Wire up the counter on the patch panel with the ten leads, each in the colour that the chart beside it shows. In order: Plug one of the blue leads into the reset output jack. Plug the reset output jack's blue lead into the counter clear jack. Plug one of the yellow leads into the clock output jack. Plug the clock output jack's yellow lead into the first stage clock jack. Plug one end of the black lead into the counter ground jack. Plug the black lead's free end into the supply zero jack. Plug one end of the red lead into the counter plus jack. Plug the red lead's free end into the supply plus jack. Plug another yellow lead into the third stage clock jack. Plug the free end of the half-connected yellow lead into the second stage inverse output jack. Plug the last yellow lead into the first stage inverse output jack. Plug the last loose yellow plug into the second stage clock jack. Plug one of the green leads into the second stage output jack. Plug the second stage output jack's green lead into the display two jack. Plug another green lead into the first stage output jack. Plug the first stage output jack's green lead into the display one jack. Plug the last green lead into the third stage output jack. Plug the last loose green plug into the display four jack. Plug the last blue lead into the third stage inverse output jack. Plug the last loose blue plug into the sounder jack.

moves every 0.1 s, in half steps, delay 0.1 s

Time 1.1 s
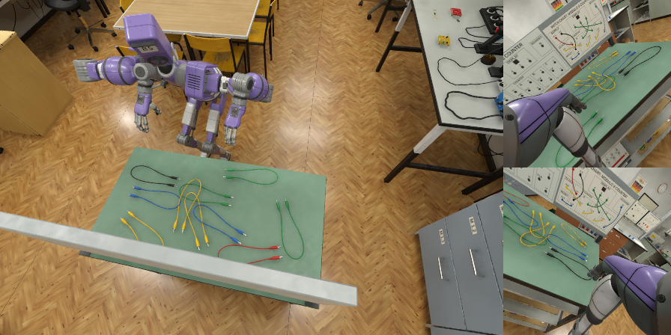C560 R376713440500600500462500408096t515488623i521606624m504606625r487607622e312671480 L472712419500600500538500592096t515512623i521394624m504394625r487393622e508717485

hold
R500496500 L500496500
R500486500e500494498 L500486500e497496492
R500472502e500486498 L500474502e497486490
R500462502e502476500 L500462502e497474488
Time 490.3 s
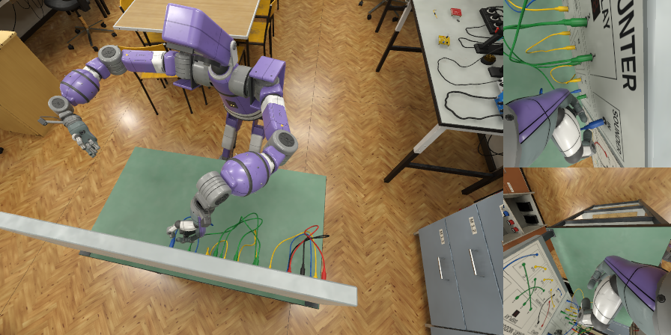C560 R334688381563486423508599488010t518529607i518565608m506544574r490540566e344663484 L435674294408526469469406513007t517469607i518437608m507457571r490460563e517665363

Lm500499502
hold
Lt500498500i500503500m500500501r500500501
Lt500495500i500505500
Li500505500
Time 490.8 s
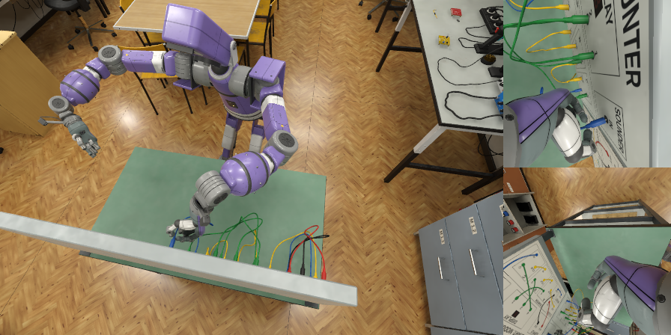C560 R334688381563486423508599488010t518529607i518565608m506544574r490540566e344663484 L435674294408526469469406513006t517468607i518438608m506457574r490460566e517665363

Li500506500
Li500506500
Lt500499500i501506500
Lt500498500i501505499
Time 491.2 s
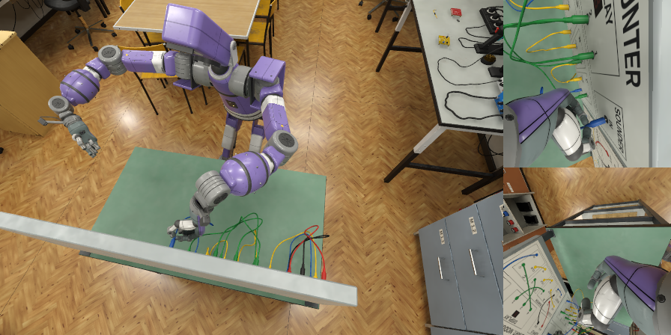C560 R334688381563486423508599488010t518529607i518565608m506544574r490540566e344663484 L435674294408526469469406513000t517464607i518445609m506457574r490460566e517665363

Lt501499498i501504497
Lt501491494i502510493m500500498r500500498
Lt502485491i503516489m500500497r500500497
L499500498t502483490i503517489m500500497
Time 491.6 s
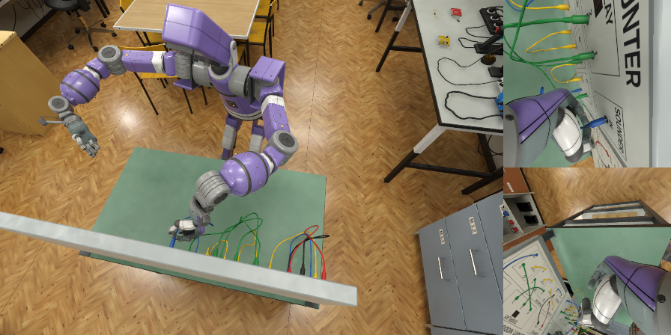C560 R334688381563486423508599488010t518529607i518565608m506544574r490540566e344663484 L435674294408526469469406513000t518463605i519447608m506457573r490460565e517665363

L499500494t502484491m500500497r500500497
L498500487m500500497r500500497
L498498481m500500497
L496500478m500500497r500500497
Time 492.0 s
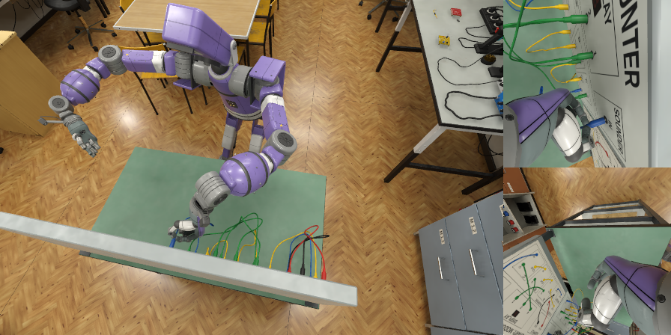C560 R334688382563486423508599488010t518529607i518565608m506544574r490540566e344663484 L435674294408526470469406512000t517463605i519448607m506457569r490460561e517665363

L495500476
L496498473m500500497r500499497
hold
L496500473
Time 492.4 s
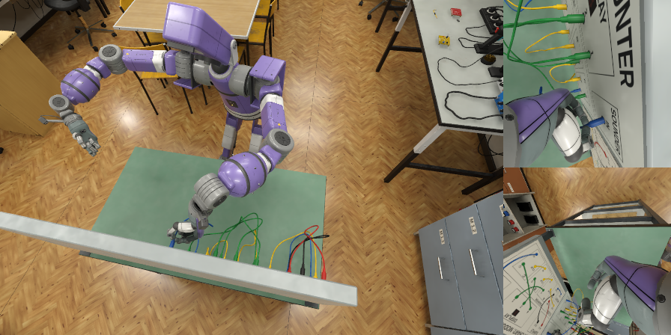C560 R335688382563486423508599488010t518529607i518565608m506544574r490540566e344663484 L434674293409527470468406512000t517462605i519447607m506457565r490459558e514665363

Lm500499498r500499498
hold
L497500475t503485492i503516490
L498500487t502490495i502510494m500500502r500500502
L499500498500500500500t501501501i500498499m500501507r500501505
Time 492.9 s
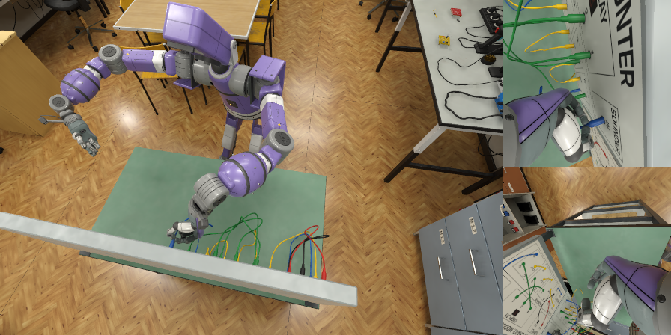C560 R334688382563486423508599488010t518529607i518565608m506544574r490540566e344663484 L434674293409527469469406512000t517462605i519447607m506456563r490458556e514665363

L500500500t501507502i499489501m500501506r500502508
L500500500t501509503i499488501r500500507
Lt500509503i498489501m500501504r500500505
L502500504t500504500i499496500m500500505r500500503
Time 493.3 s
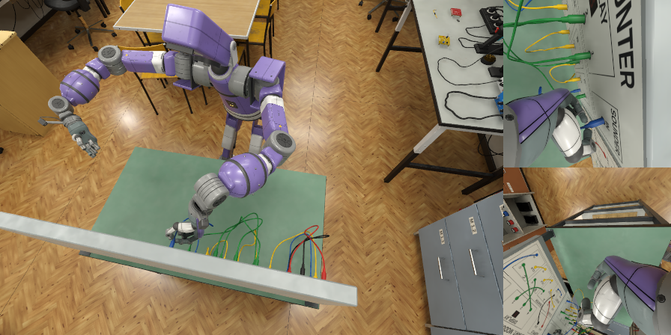C560 R334688381563486423508599488010t518529607i518565608m506544574r490540566e344663484 L434674293409527469469406512008t518469607i518437608m506457570r490459564e515665363

L512498512t500500499i499500500
L527494525i500502500m500499502
L546488545
L564484558498500501500e593504517
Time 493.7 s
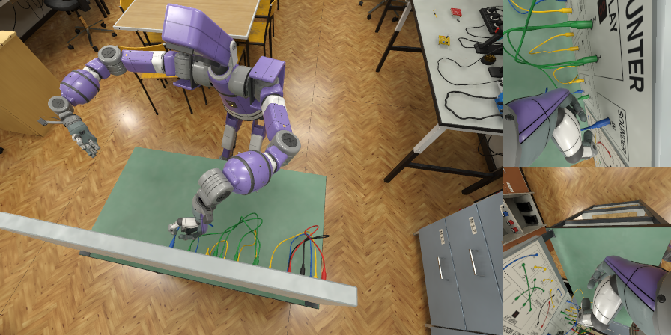C560 R334688381563486423508599488010t518529607i518565608m506544574r490540566e344663484 L438673297409527469469406512010t518471606i517435608m506457574r490460566e520666364

L584484564489496510500
L593486560480492518500
L572492543479490517500
L538498524482492513500
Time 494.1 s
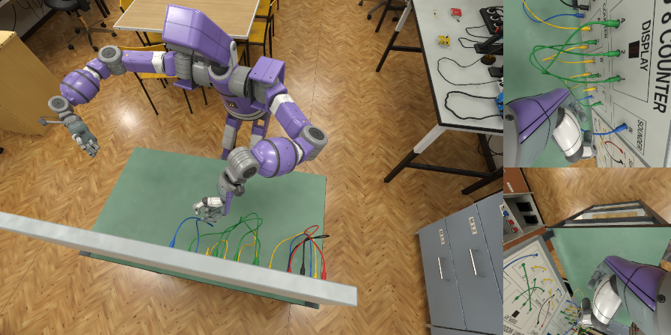C560 R334688381563486423508599488010t518529607i518565608m506544574r490540566e344663484 L455670309409516462475405521010t518471606i518436608m506457574r490460566e543669370

L517504512486494511500
L512504512486496511500e529532519
L517502512484496512500e513568514
L518504509486494511500e498588510
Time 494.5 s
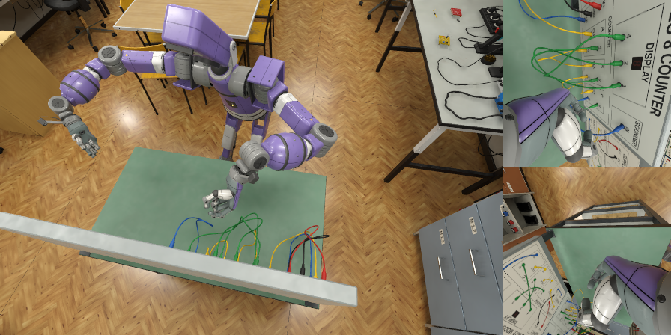C560 R334688381563486423508599488010t518529607i518565608m506544574r490540566e344663484 L459669313410503457482407531010t518471606i518436608m506457574r490460566e554674376

L521508507483490510500e494596514
L524508513474488515500e492608526
L528512517468484517500e493616541
L533514517463482520500e493614554
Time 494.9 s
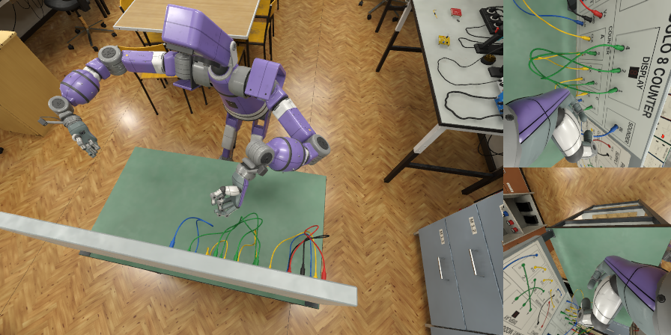C560 R334688381563486423508599488010t518529607i518565608m506544574r490540566e344663484 L464671315413488452488411544010t518471606i518436608m506457574r490460566e553694380

L535516521453480518500e484626572
L535524526443476516500e461646594
L538526528436476511500e438650616
L539526530433476503500e427632629
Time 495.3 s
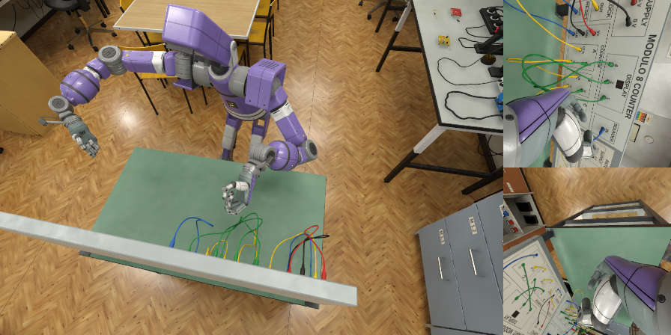C560 R334688381563486423508599488010t518529607i518565608m506544574r490540566e344663484 L472673320424460449488432572010t518471606i518436608m506457574r490460566e549721395

L540526527433478495500e445590620
L537528526433482486500
L537528527433486477500
L535526527437490470500
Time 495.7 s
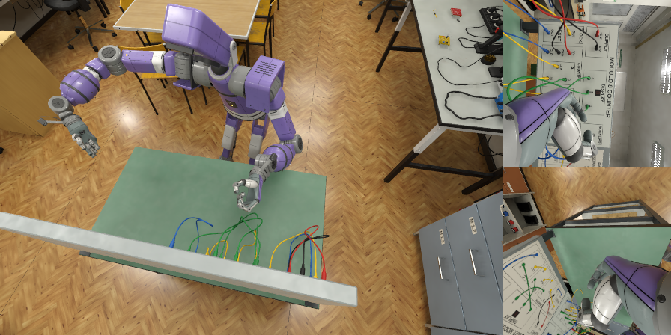C560 R334688381563486423508599488010t518529607i518565608m506544574r490540566e344663484 L481678326426445462472474592010t518471606i518436608m506457574r490460566e540740418

L536524529442496463500
L536522529448500456500
L536518529452504452500
L538516528456506446500
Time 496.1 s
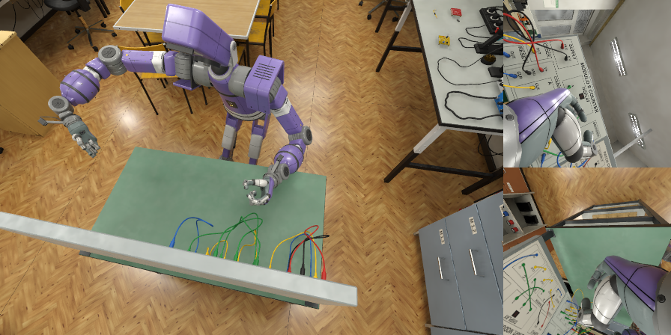C560 R334688381563486423508599488010t518529607i518565608m506544574r490540566e344663484 L489684334409461483471527592010t518471606i518436608m506457574r490460566e556733427

L538514528461508441500e592418502
L536514529467510440500e586408503
L534514530474512437500e582394505
L535512532479514437500
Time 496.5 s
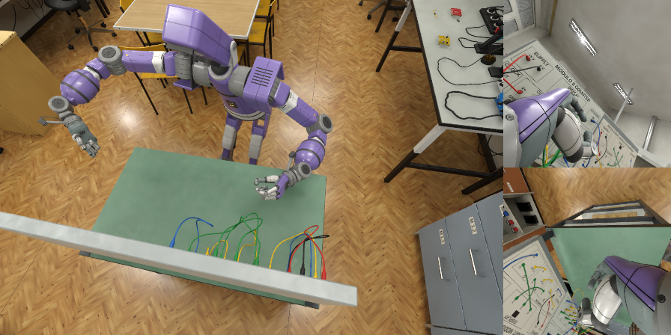C560 R334688381563486423508599488010t518529607i518565608m506544574r490540566e344663484 L495689340400497493492554584010t518471606i518436608m506457574r490460566e570719428

L535512532482514435500
L533512533486514434500
L534512535489516432500
L537514535494514436500
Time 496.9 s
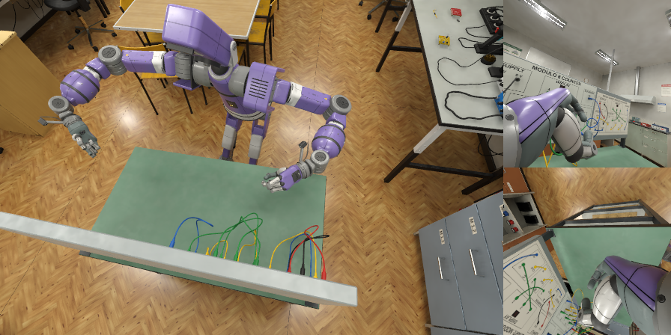C560 R334688381563486423508599488010t518529607i518565608m506544574r490540566e344663484 L503693348410545501530558576010t518471606i518436608m506457574r490460566e584695431

L535514532495512444500e512450516
L531510527498508454500
L519506513499504474500
L507502505500502491500
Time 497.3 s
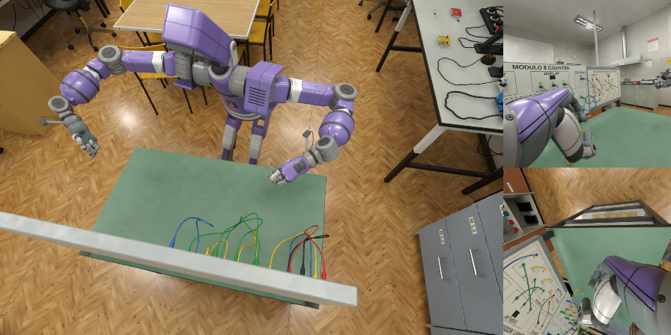C560 R334688381563486423508599488010t518529607i518565608m506544574r490540566e344663484 L511697355433574506554543572010t518471606i518436608m506457574r490460566e587682434

hold
hold
hold
hold
